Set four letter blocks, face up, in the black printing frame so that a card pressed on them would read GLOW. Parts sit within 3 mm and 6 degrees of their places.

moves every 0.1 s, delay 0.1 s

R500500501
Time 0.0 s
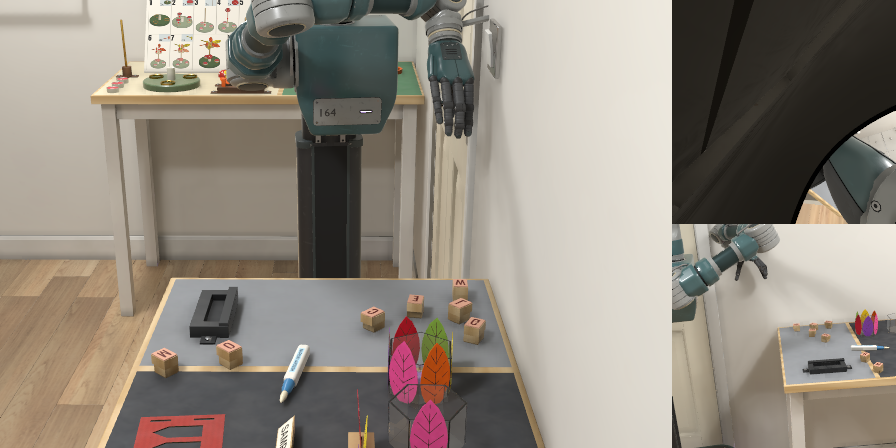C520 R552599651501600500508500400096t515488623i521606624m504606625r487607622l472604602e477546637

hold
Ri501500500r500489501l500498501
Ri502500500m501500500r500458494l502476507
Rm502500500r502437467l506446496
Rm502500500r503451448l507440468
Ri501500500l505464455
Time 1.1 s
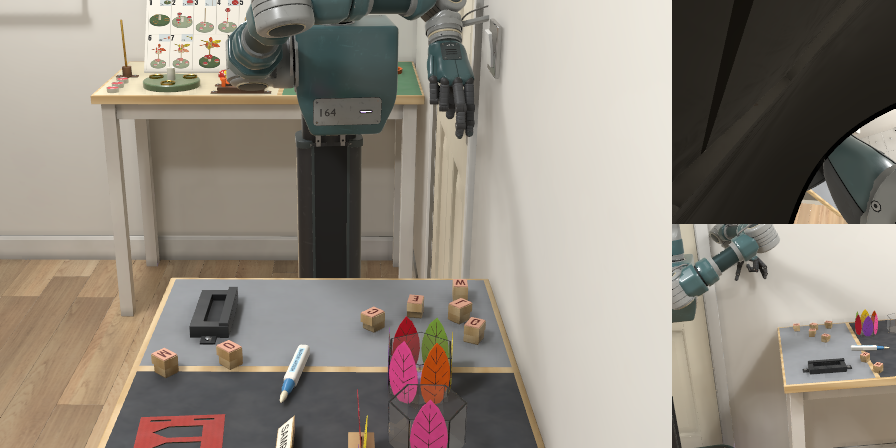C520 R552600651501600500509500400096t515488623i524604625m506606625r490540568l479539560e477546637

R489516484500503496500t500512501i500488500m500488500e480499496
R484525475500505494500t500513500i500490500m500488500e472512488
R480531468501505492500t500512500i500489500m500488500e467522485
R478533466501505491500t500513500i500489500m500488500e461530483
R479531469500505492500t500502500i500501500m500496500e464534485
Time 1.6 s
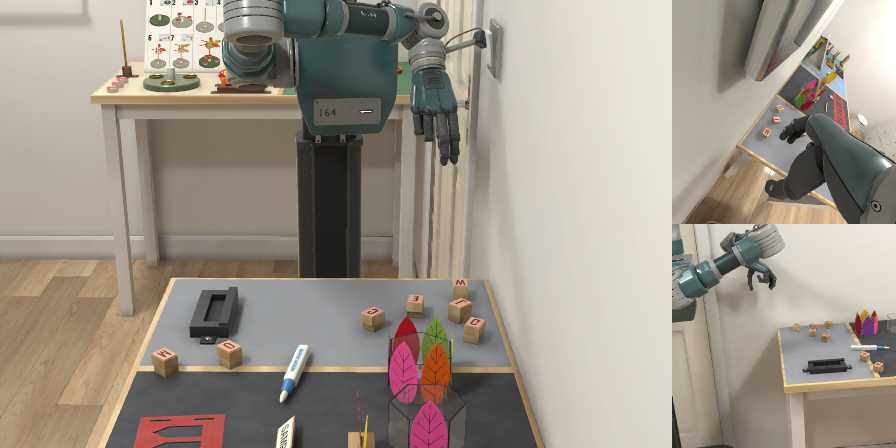C520 R545611638511599500502500400062t515508624i524583626m506586625r490540566l479539560e466549634

R483527474499505493500t500510499i500497499m500496499r500500499l500500499
R488520482499504495500t500501500i500496500m500497500r500501500l501500500
R493513489500502497500t500504500i500495500m500495500r500501500
R497506494500501498500t501509499i500495499m500494499r500500499l500500499
Rt501523496i499490499m500489498r500500497l500500498
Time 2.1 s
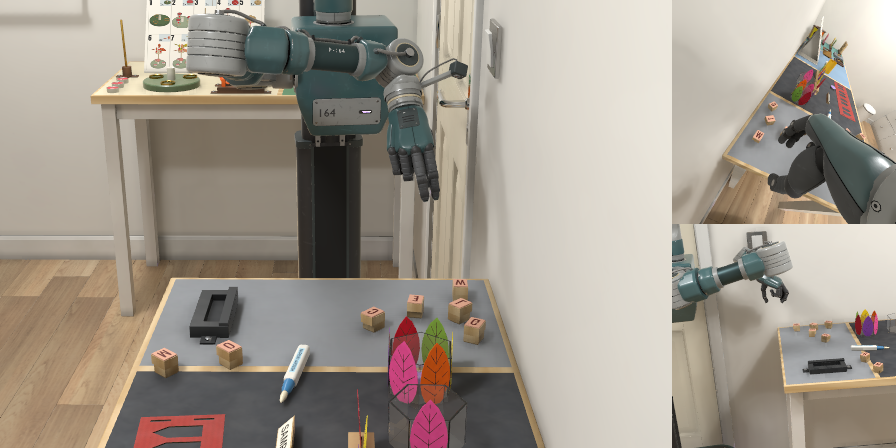C520 R538623627521598499495500400047t515515624i524577625m506578625r490541566l479539559e451562629

Rt500502500i500499500m500498500r500499500l500500501
Rt499491501i500504500m500504501r500500501
R501500501i501506501
hold
hold
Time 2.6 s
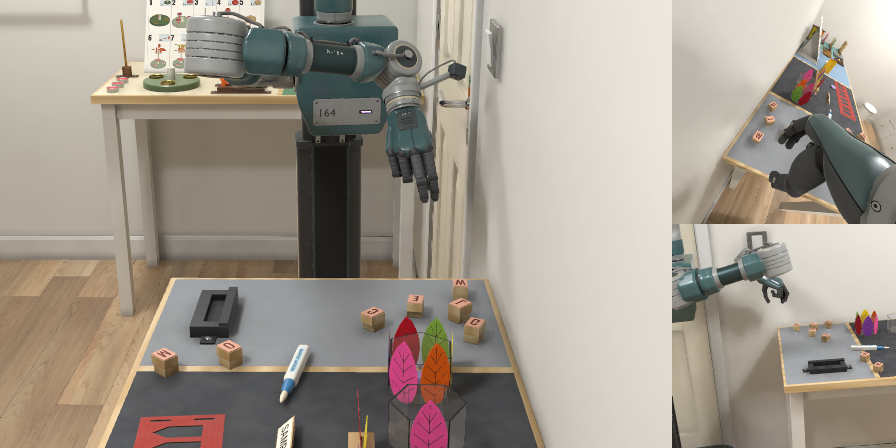C520 R538623627521598499495500400045t515517624i524577625m506577625r490540566l479539560e450563629

hold
hold
hold
R502499502
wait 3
B501500500
B508498500
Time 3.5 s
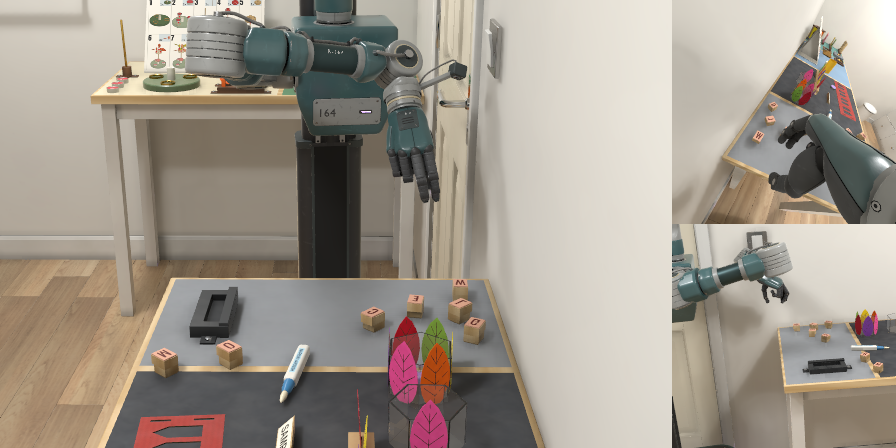C520 R538623627521598499495500400046t515516624i524577626m506577625r490540566l479539560e451563629

B520494500
B532490500
B540488500
B542487500
B539488500
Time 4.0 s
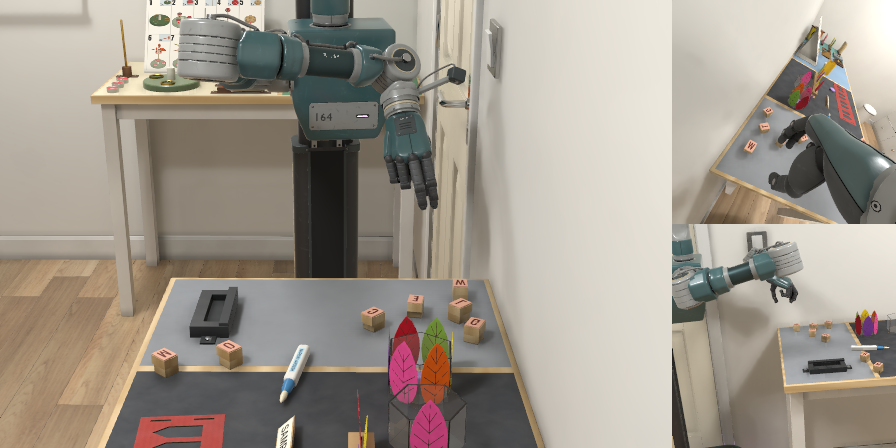C520 R536623615521598499495500400046t515516624i524577626m506577625r490540566l479539560e448563617

B530491500
B517495500
hold
hold
hold
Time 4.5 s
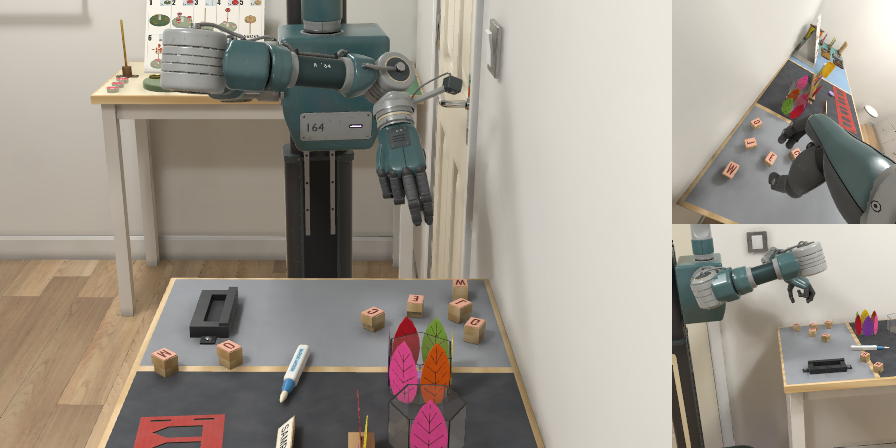C520 R533623601521598499495500400046t515516624i524577626m506577625r490540566l479539560e446562603

hold
hold
hold
hold
hold
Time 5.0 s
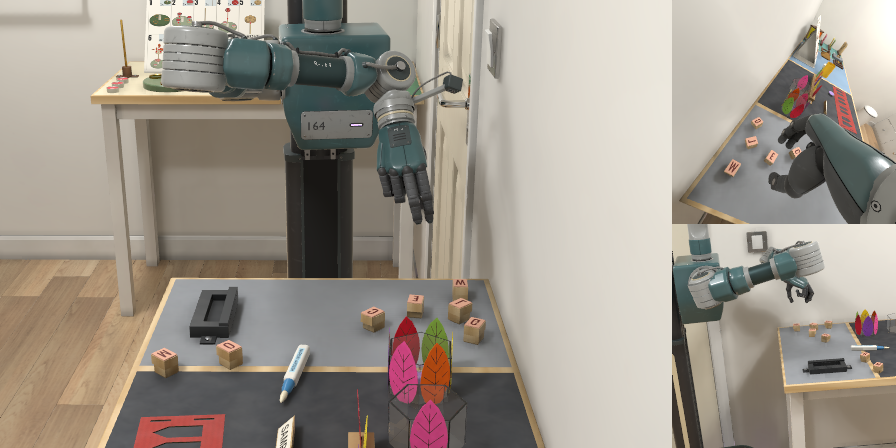C520 R533623602521598499495500400046t515516624i524577626m506577625r490540566l479539560e446563604

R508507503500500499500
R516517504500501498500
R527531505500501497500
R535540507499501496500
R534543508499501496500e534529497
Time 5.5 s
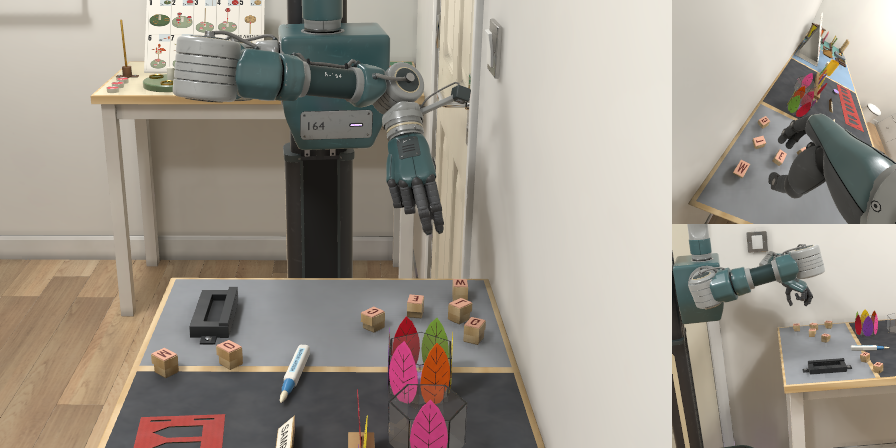C520 R539629603524597499494500400046t515516624i524577626m506577625r490540566l479539560e452568602

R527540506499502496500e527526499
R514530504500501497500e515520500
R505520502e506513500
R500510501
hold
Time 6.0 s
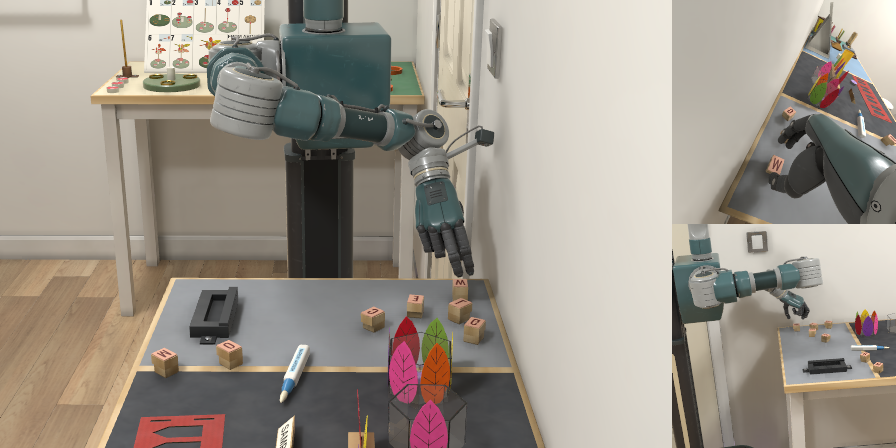C520 R550648605529596498493500400046t515516624i524577626m506577625r490540566l479539560e464580602

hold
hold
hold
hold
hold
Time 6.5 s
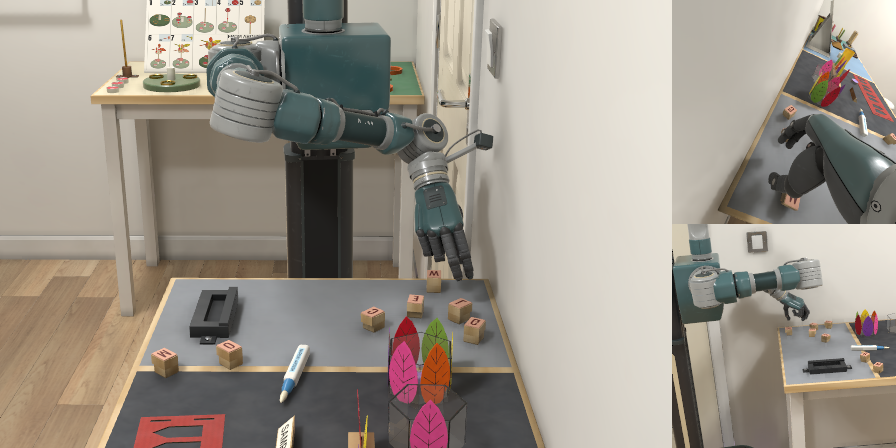C520 R550649605529596498493500400046t515516624i524577626m506577625r490540566l479539560e464580602

hold
R495499506500500503500
R489499512500500506500
R483500520500500510500
R480500523500500512500
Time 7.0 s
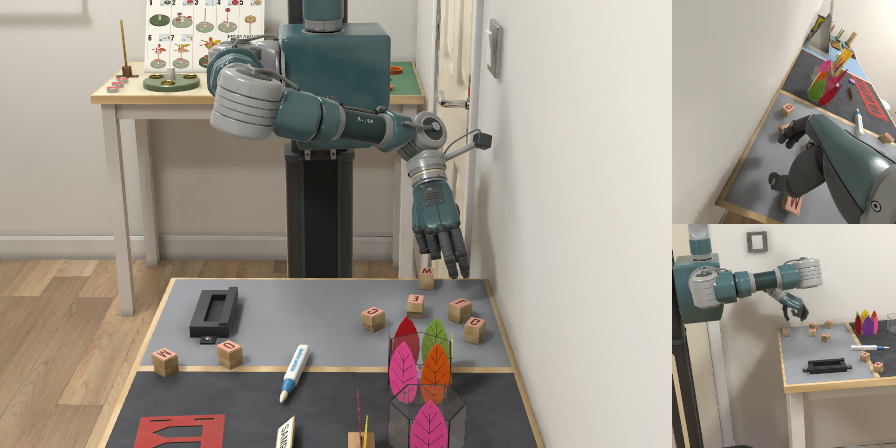C520 R548648607525597498493500400046t515516624i524577626m506577625r490540566l479539560e465579602

R483500519500500510500
R488500512500500507500e502502500
R494500506e500505500
hold
hold
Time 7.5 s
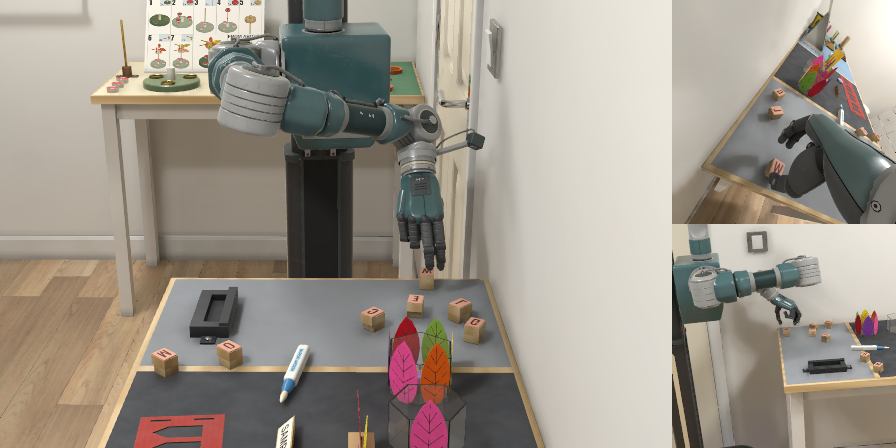C520 R540649615511599499493499400046t515516624i524577626m506577625r490540566l479539560e467579602

hold
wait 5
R500500502
hold
hold
hold
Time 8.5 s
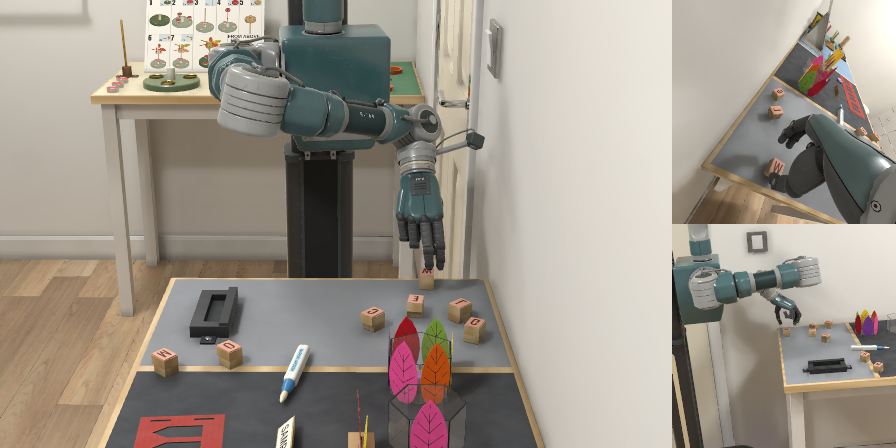C520 R540649615511599499493499400046t515516624i524577626m506577625r490540566l479539560e467579602

R499501503501501500500
R497502505
R495504506500502501500
R495505506500502501500e499511499
R498507504500502500500e499513499
R499509502t500502500i500497499m500498500e500512500
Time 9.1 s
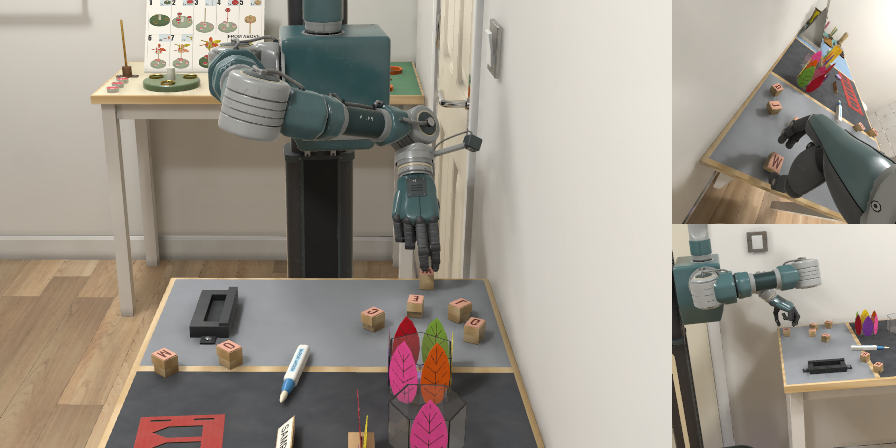C520 R538650617510600499491500400046t515516624i524577626m506577625r490540566l479539560e467581602

R500511502t500504500m500499500l500500499
R500510501t501509499i499495499m500496499r500500498l500500498e498515500
R500507501t500504500i500496500m500496500r499500500l500500499
R500505501t500507501i500492501m500491501r500500501l500500501
Rt500500501i500501500m500500501r500500501l500500501
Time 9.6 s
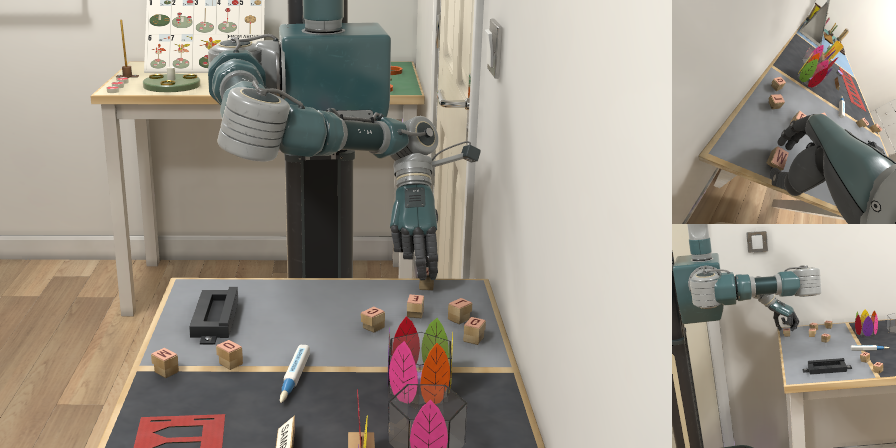C520 R538655617510599499489500401035t515523624i524572625m506574624r490540565l479539559e467588602

R501501501t501510498i499496499m500496499r500500499l500500499
Rt500503500i500495500m500496500r500500501l501500500
Rt500503500i500497500r500500501
Rt500504499i500501500m500499499r500500501
Rt501513497i499498499m500497498r500500497l500500498
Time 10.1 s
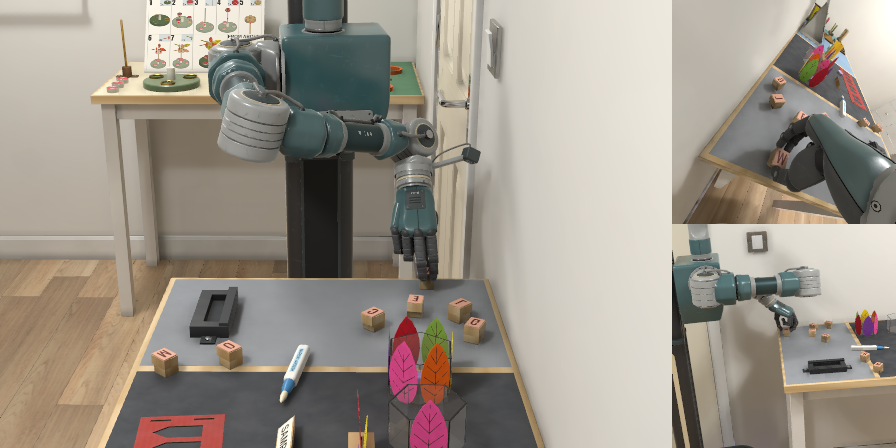C520 R538656617510599499489500401027t515526625i524568625m506568626r490540566l479539559e467588602

R500499501t502520494i499493498m500493497
R500490501t501517495m500492497r500500497l501500497
R499478501500498500500t501517495i499490498m500489497r500500497l501500497
R494464499500490500500r500500497
R485455496500481500500r500500497l500500498e460464497
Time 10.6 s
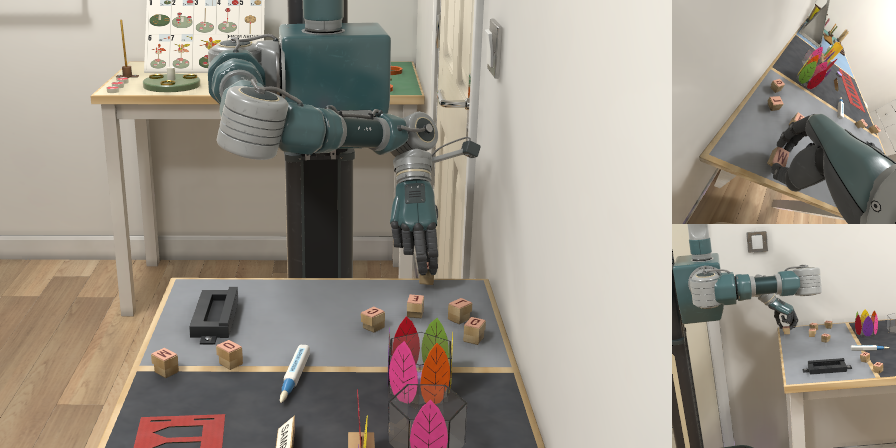C520 R538651617511599499491500400025t516529624i523569625m506569625r490540562l479539556e466586602

R472456493500476500500t501518494r500500497l500500498
R459464490500474500500
R451475488500474500500r500501498l500501498
R447484487500474500500e404493527
R446492487500475500500e403501538
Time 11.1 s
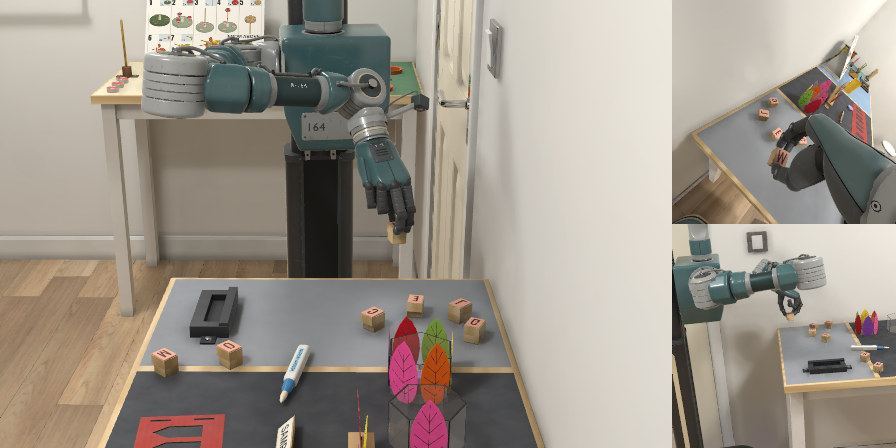C520 R521632613510599503531500405024t516529624i523568625m507568625r491540558l479540553e432572604

R445496487501475500500r499501499l500501499e409505550
R445499487501474500500e419509558
R446499486500474500500
R447500486500475500500r500501499l500501499
R449500487500476500500
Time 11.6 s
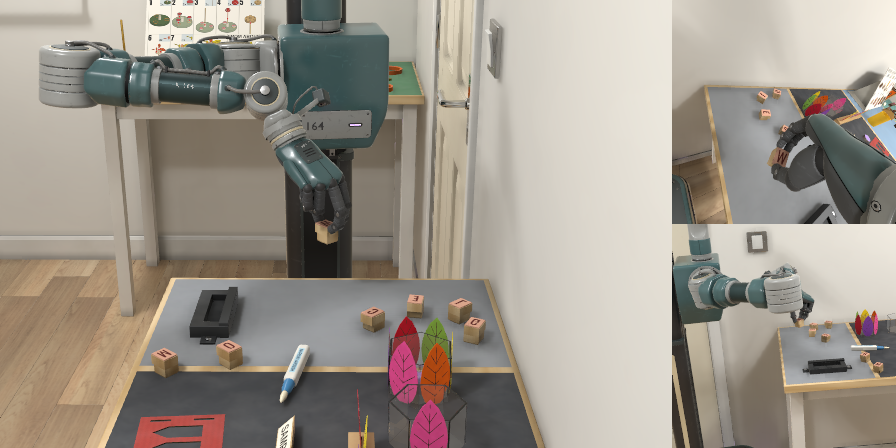C520 R491630606507599508570501429024t516529624i523568625m507568625r490541557l478541552e389574630

R450502487499476500500
R450504487499475500500
R449510487500474500500
R450516487500474500500
R459523490500476500500
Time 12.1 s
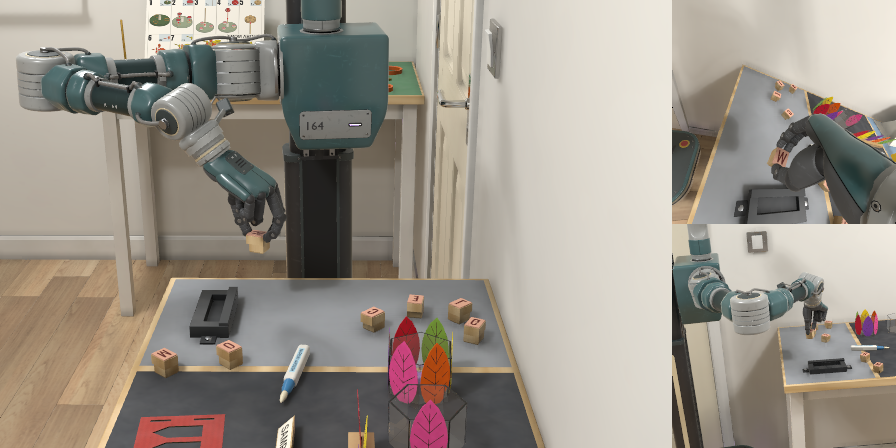C520 R463632599503599510594500465024t516529624i523568625m507568625r490542556l478542551e375581651

R472529494500479500500e502505498
R486529498499485500500e504503493
R496522499499492500500
R500513501
hold
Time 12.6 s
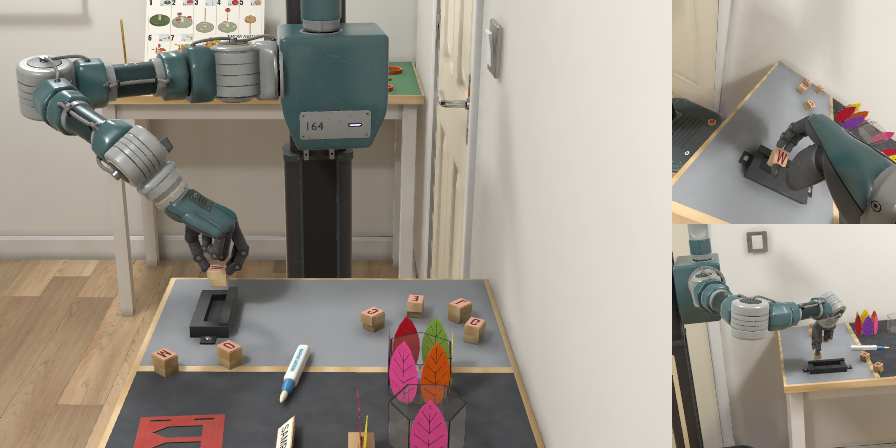C520 R450645596501599511600500496024t516529624i523568625m507568625r490542556l478542551e375584651

hold
hold
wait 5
R502499501
hold
hold
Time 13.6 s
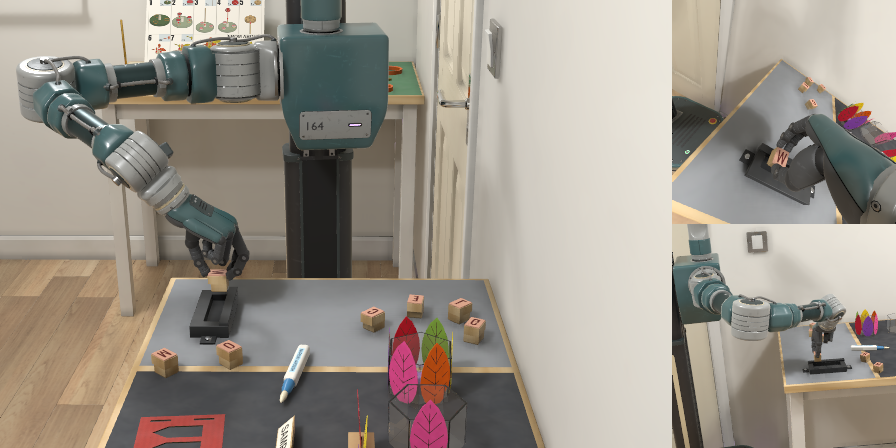C520 R450647596501599511600500496024t516529624i523568625m507568625r490542556l478542551e375584650

hold
R500499501
R499501502
R497502502
R497504503
R498505502
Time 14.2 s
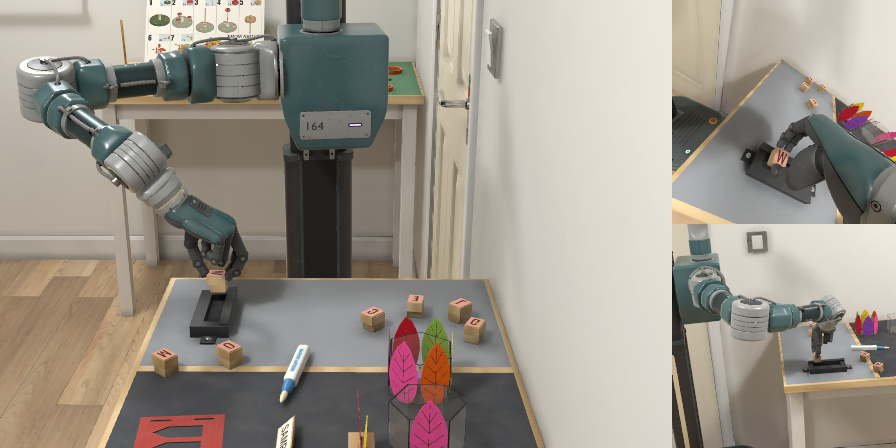C520 R449647596501599511600500496024t516529624i523568625m507568625r490542556l478542551e375584651

R500505502
R502505501
R504505501
R503505501
R502505501
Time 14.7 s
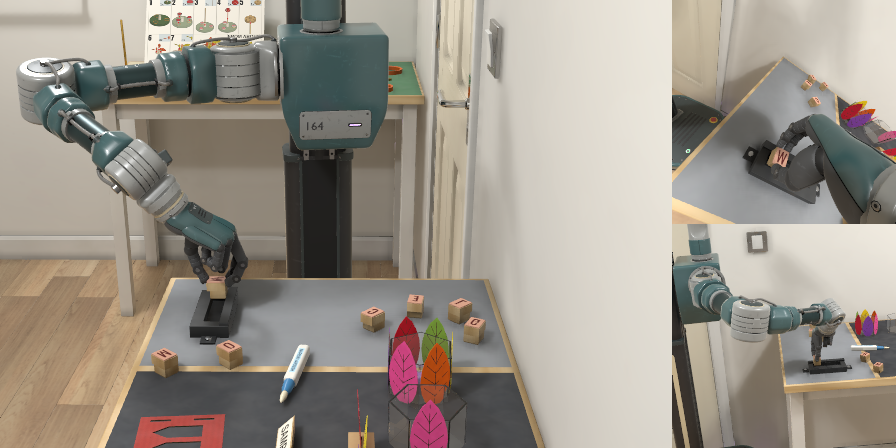C520 R449650597501599511600500496024t516529624i523568625m507568625r490542556l478542551e375585651

R501505501
R501505502
R501505503
R501505503
R501504501
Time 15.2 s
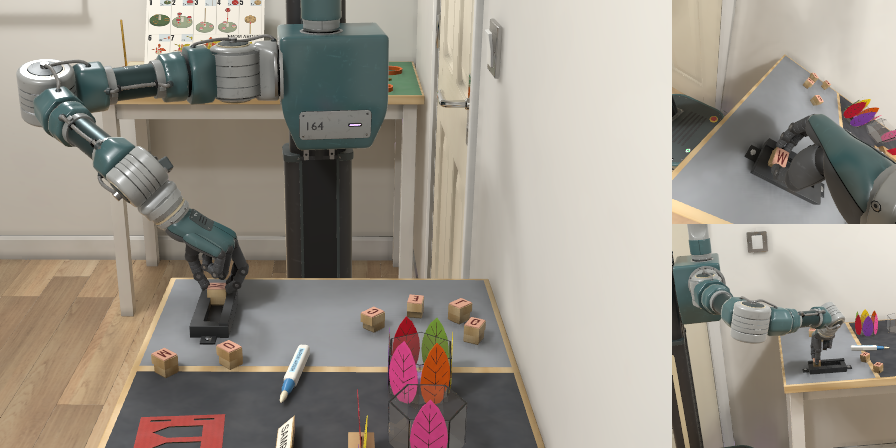C520 R449653597500599511600500496024t516529624i523568625m507568625r490542556l478542551e375586650

R501503501
hold
hold
R501500501
hold
R501500501
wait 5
Rt502516496i500493498m499491497r500501500
Rt501507498i500497499m499496498
Rt500499500i499500500m501500500r500499500
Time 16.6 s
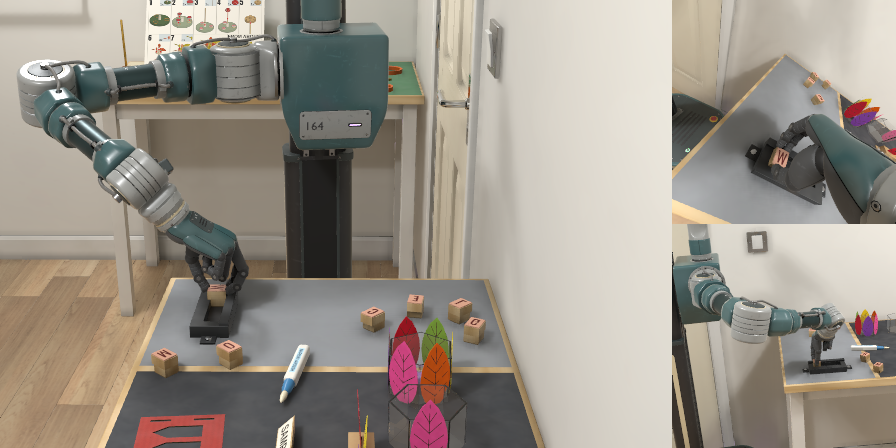C520 R449654597501599511600500496024t515529624i524568625m506568625r490542556l478542551e375586650

Ri499501500m501501500r500499500
Rt500499500i500502500m500502500
Rt500498500i500502500m500502500
Rt500497500i500503500m500503500
R501499501
Rt500497500i500501500r500499502l500499501
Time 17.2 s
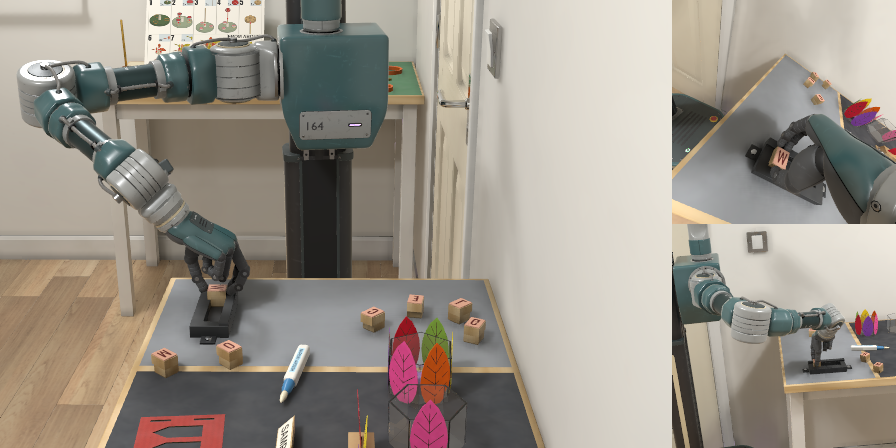C520 R449654597501599511600500496031t515525624i523571625m507571625r490542556l478542551e375586650

Rr500499506l501498505
Rt500498500i501500500r500499505l500499504
R501494501t500494500i501505500m499505500l501498504
R500487501500501501500r500500502l501498503
R503480492499506501500i500504500r500500502l501499503
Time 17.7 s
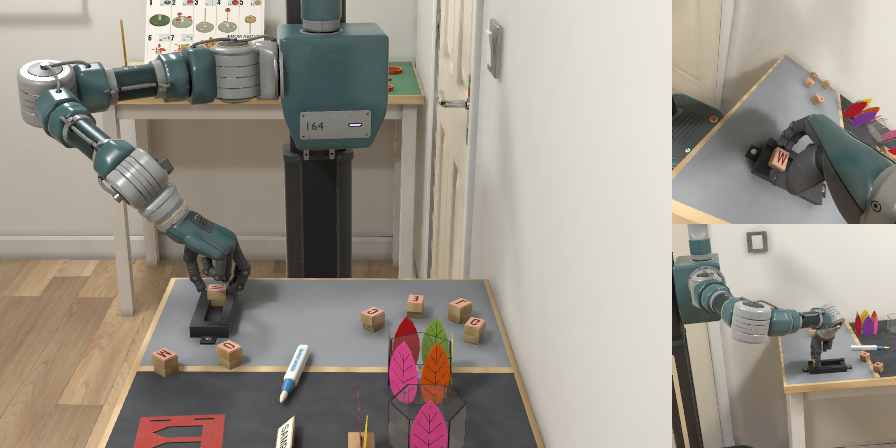C520 R449653597501599511600500496038t515521624i524573625m507574625r490540562l478540555e375586650

R506476479498513500500m500501500r500500502
R510480465497518500500r500500502
R513488455497521501500r500500502l500500501
R514495451497522502500l500500501e515494474
R514498450496523502500l500500501e515493475
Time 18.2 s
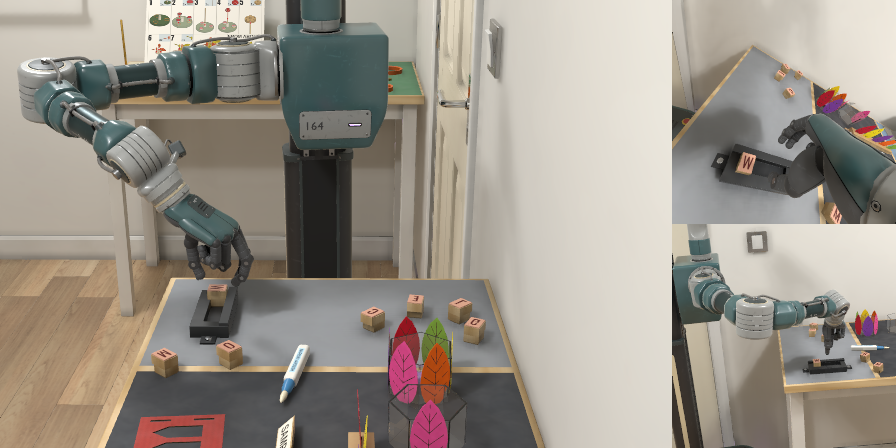C520 R452644583502600507596500472046t515517624i524577625m506578626r490540565l479539558e377584646

R513500450496523502500r500500501e518494473
R513502451496523502500e519495474
R512504457497520502500e520494475
R510507465497517501500
R507510479498511501500
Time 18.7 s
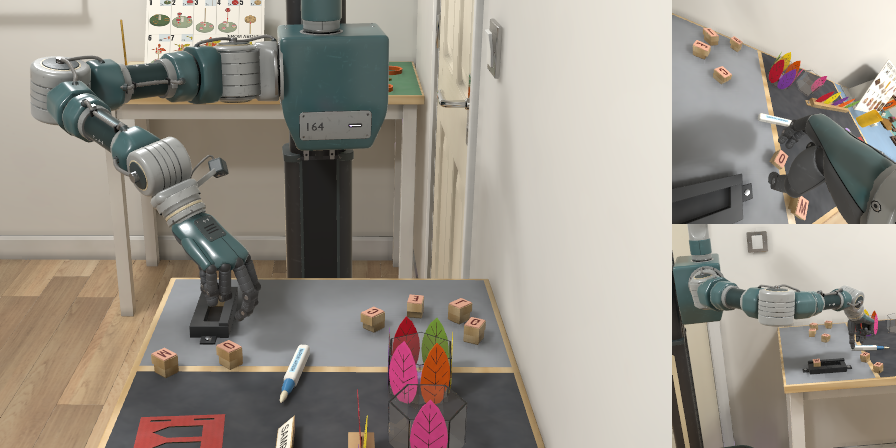C520 R458644557500600502578501437046t515517624i524577625m506578626r490540566l479539559e387580632

R503514493
R500510500
hold
hold
hold
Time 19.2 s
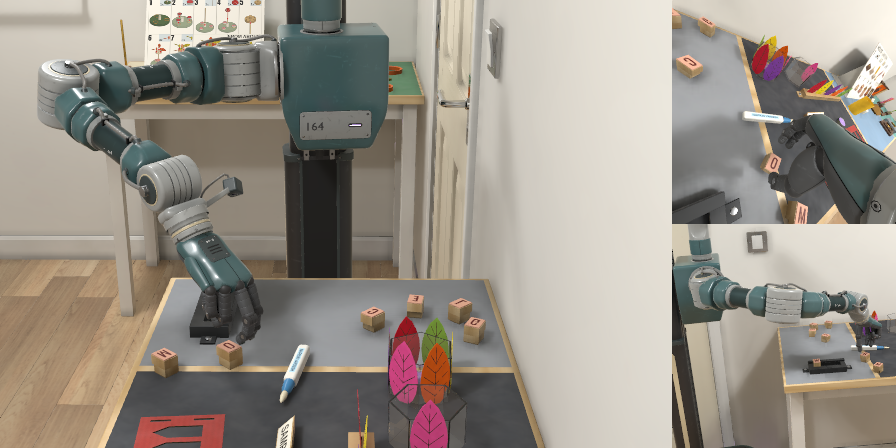C520 R459649551500600500571501430046t515517624i524577625m506578626r490540566l479539559e390581628

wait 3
R499504500499501500500
R497509499499502499500t500502500i500498500m500497500
R498514500t500505500m500497499r500500499
R499515500500501500500t500502500m500498500r499500500
R501513501t500506500i500494500m500494500
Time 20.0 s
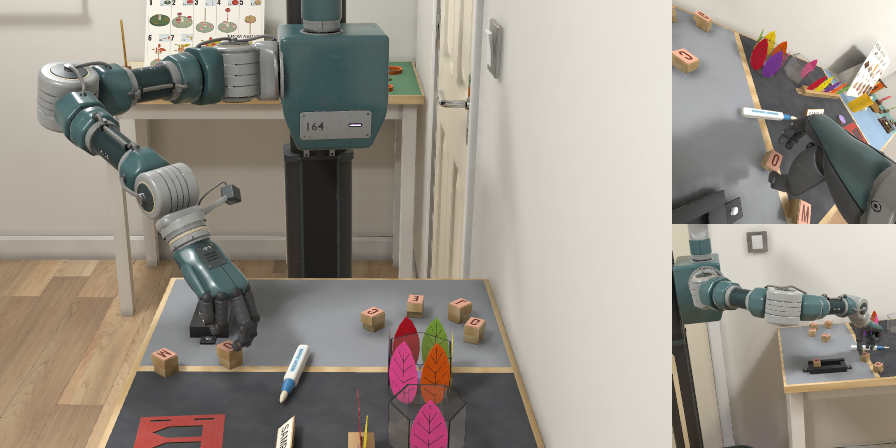C520 R458652551501600500570499429042t515519624i524576625m506575625r490540566l479539559e390583628

R501508501t500509500i500489500m500489500
Rt500506499i500498499m500498499r500500499
Rt500499500i500499500m500499500r501500500
Rt500503499i499497499m500497499
R501500501t501511498i499492499m500492498r500500498l500501498
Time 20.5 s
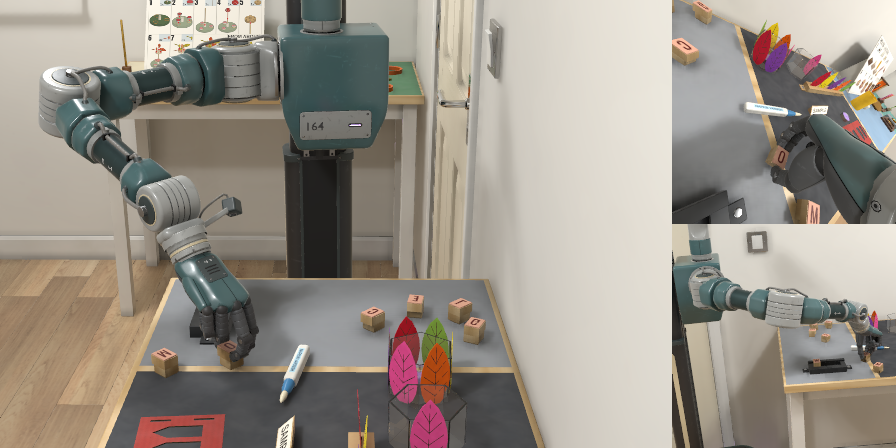C520 R458656551500600500570500428030t515525624i524570625m506570625r490540566l479539559e390584627

Rt501519495i499490498m500490497r500500497l501500497
Rr500500497l501500497
R501498501t501518495i499491498r500500497l501501497
R501491501r500500497l500500498
R500480502500499500500t502518495m499491497r500500497l500500498
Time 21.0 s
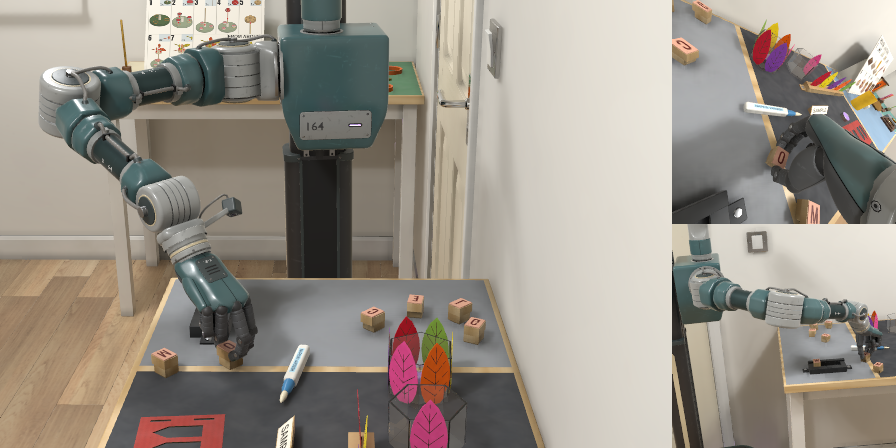C520 R458656551500600500570500428025t515527624i524567625m506567625r490540562l479539556e390584627

R499466507500491500500r500500497l500500498e495489506
R498457513500483500500
R495460527500478500500r500501498l500501498
R491470540500477500500
R488481549500476500500
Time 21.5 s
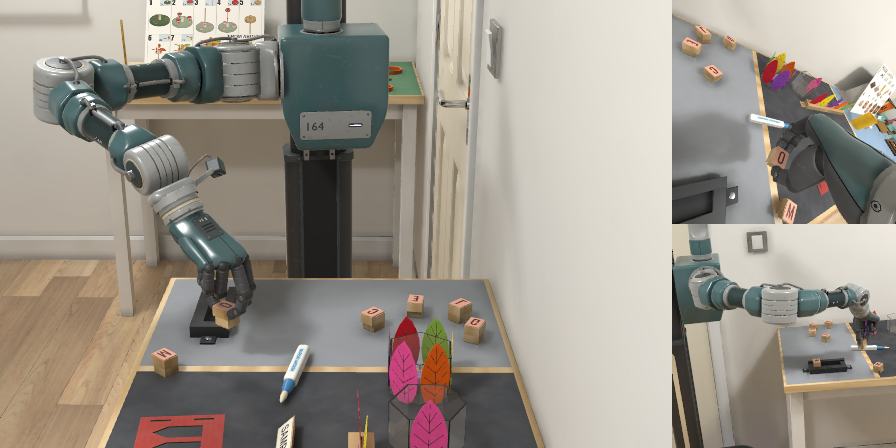C520 R457640556500600500583500444025t515526624i523567625m506566625r491540558l479540553e387580632

R487491552501476500500r499501499l500501499
R487501553501476500500e482503529
R488507551501477500500
R491514542501480500500r500501499
R494520530501484500500
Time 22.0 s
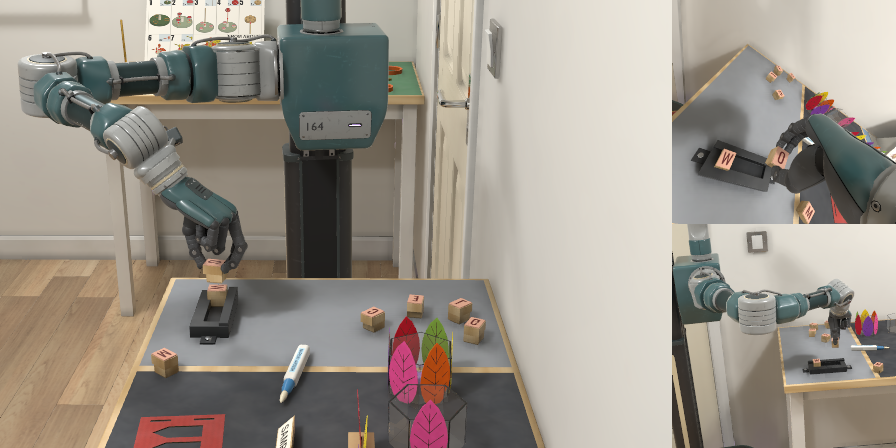C520 R451636582500600499599500483025t515526624i523567625m506566625r490542557l478541551e377582647

R497521516501490500500
R499516506
R500509502
R501503501
hold
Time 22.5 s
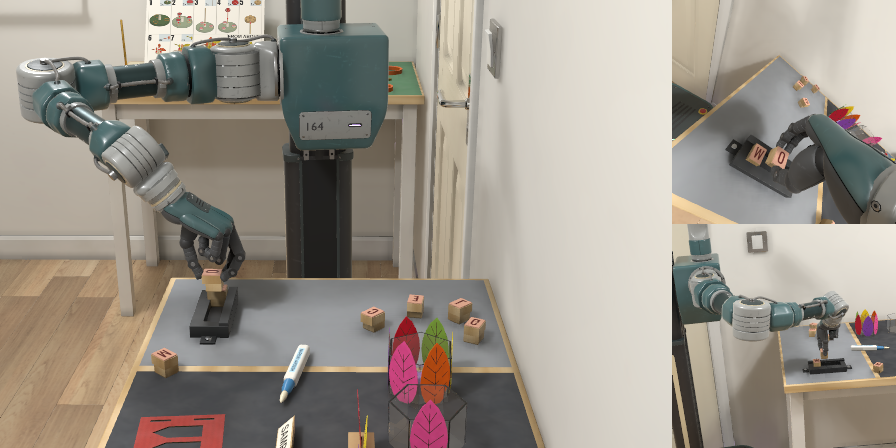C520 R449645590500600500600500499025t515526624i523567625m506566625r490542556l478541551e375585650

hold
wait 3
R501501501
R501503501
R501505501
R500505501499500501500
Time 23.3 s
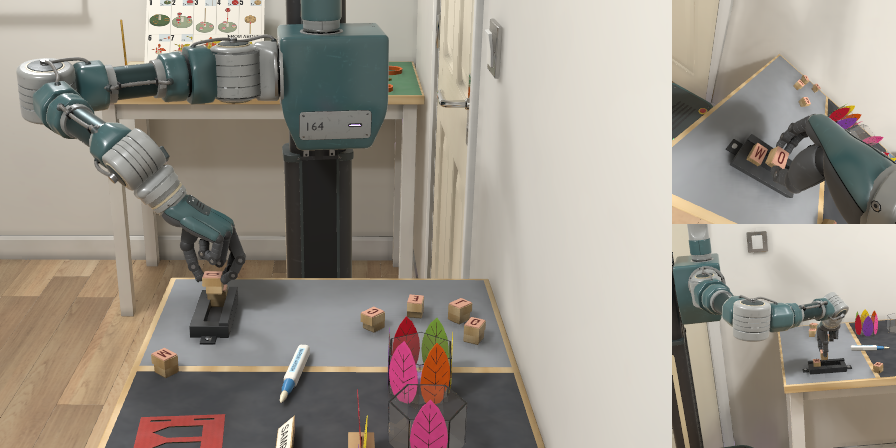C520 R449646590500600500600500499025t515526624i523567625m506566625r490542556l478541551e375585650

R500505501
R501505502
R501506502
R501506501
R501505501
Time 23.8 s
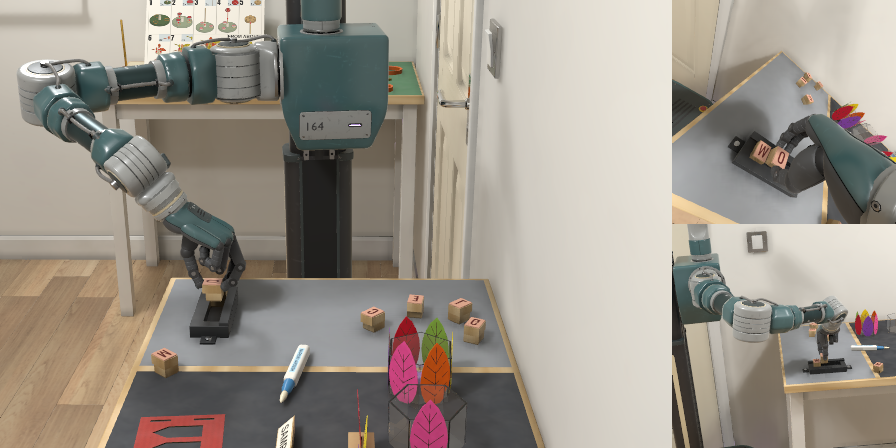C520 R449649590500600500600500499025t515526624i523567625m506566625r490542556l478541551e375586650

R502504503
R503503504
R503504503
R502505502
R501506501
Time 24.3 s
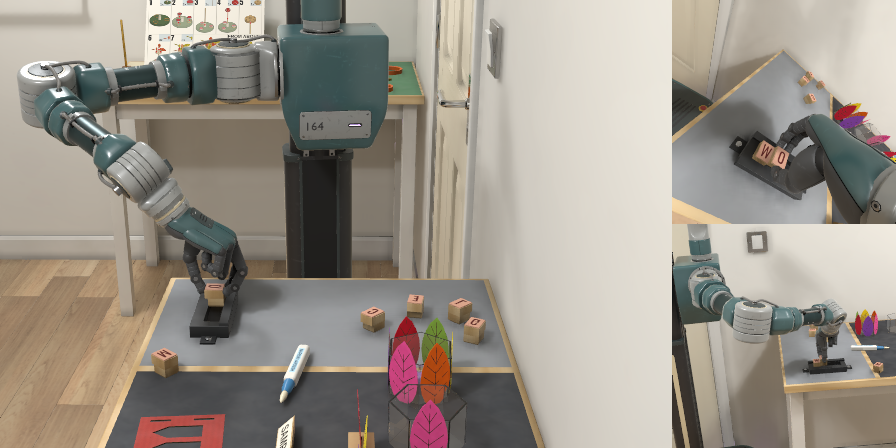C520 R449652591499600500600500499025t515526624i523566625m506566625r490542556l478541551e375586649

R500506501
R500505501
R500504501
R500504501
hold
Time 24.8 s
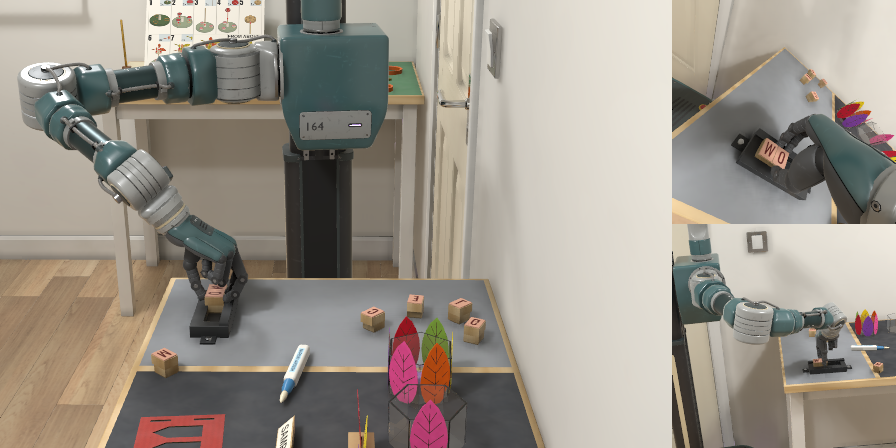C520 R449655591500600500600500499025t515526624i523566625m506566625r490542556l478541551e376587649

R501500501
hold
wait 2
Rt501519495m500492498r500501499
hold
hold
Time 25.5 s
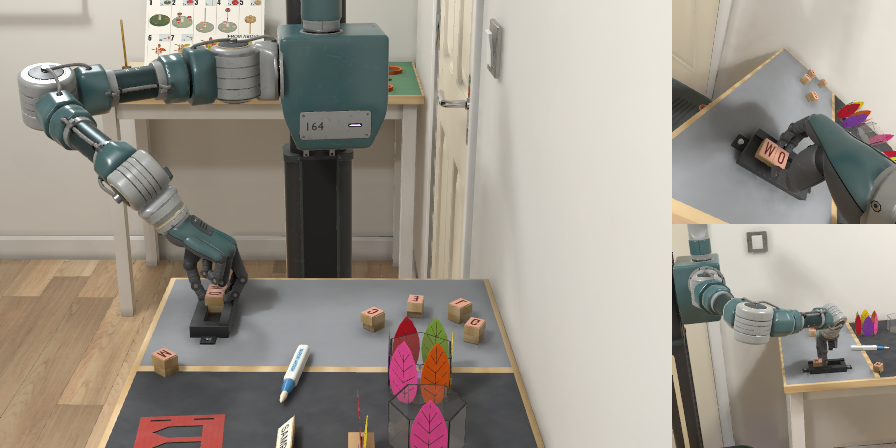C520 R449655591500600500600500499025t515526624i523566625m506566625r490542556l478541551e376587649

hold
R500500501t500511497i499494498m500495498
Rt500502500i500499500m500499500
Rt500499500i500501500m500501500
Rt500499500i500502500m500502500
Rt500499500i500502500m500502500
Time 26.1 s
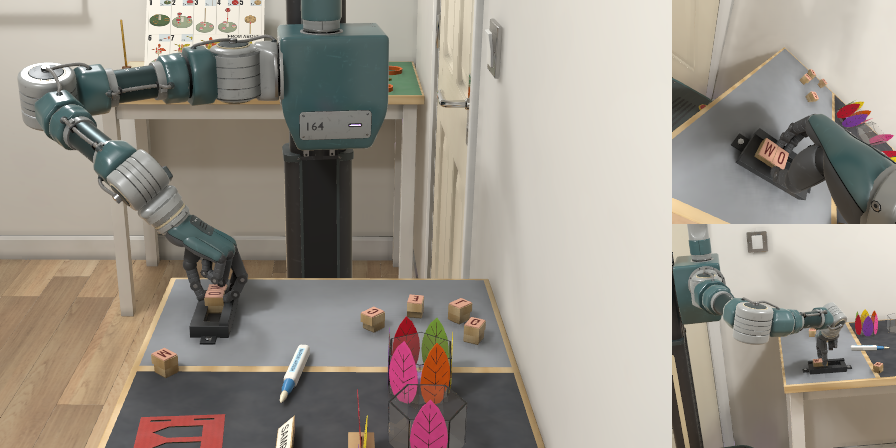C520 R449654591500600500600500499027t515525624i523567625m506567625r490543556l478541551e376587649

R501500501t500498500i500503500m500503500
Rt500497500i500504500m500503500
Rt500498500m500503500
Ri500503500m500503500
hold
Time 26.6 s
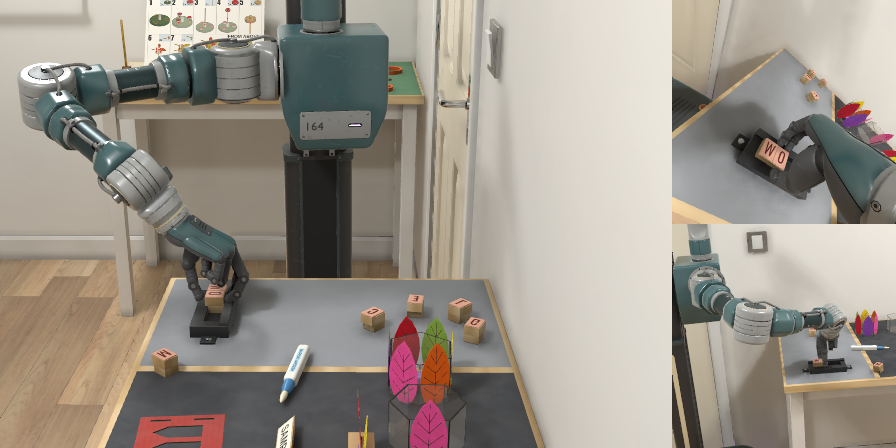C520 R449655591500600500600500499034t515522624i523571625m506571625r490543556l478541551e376587649

R501496501t500496500i500506501m500507501r500498502l500499502
R501486501t500495500i500508501m500508501r500499504l500499503
R507475501499499500500t500495500i500504500m500505500r500497505l501497504
R522465501499494500500m500500499r500499506l501499505
R539465500499489500500i500499500
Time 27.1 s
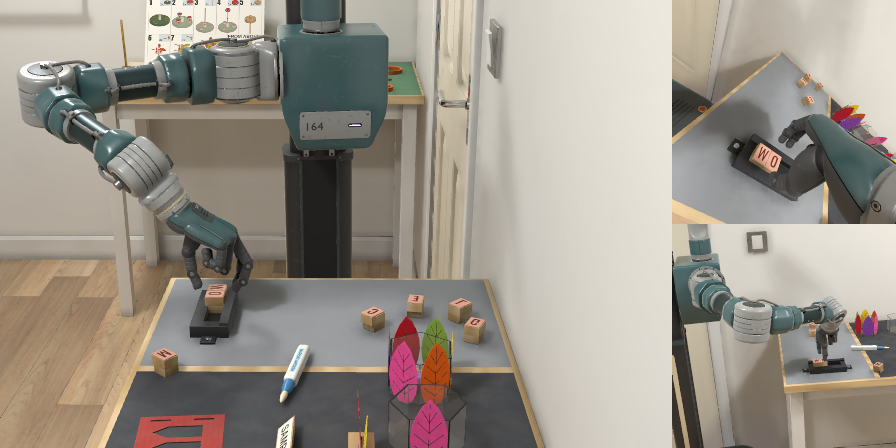C520 R451648591500600499600500500047t515517624i523578625m506579625r490540560l479539555e375586649

R554474498498487500500m500499500r500501503l500500503e524492461
R562486498498487500500r500500502e530492456
R565493499498487500500r500500502l500500502e537495454
R565497499498487500500e542499455
R565499499498487499500e546500458
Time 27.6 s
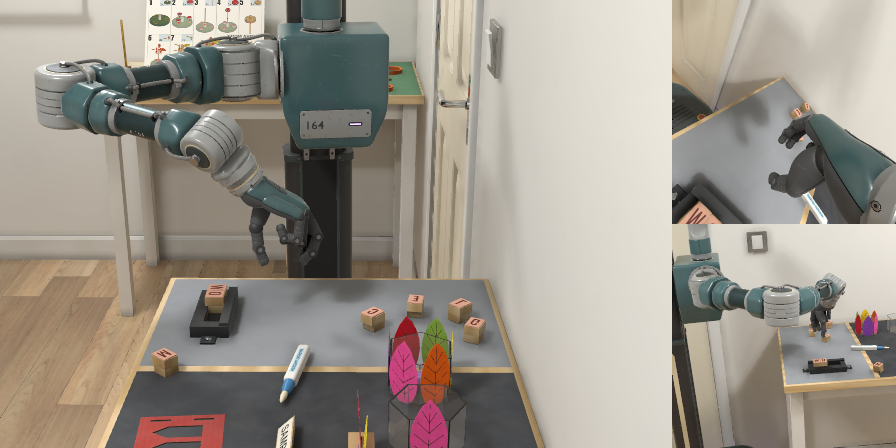C520 R481638589500600496597501524046t515516624i523578626m506578625r490540565l478539559e389582629

R566499499498487498500e551499461
R566500499498487499500
R565499499498487499500
R565500499498487499500e559505474
R565503499498487498500e561506479
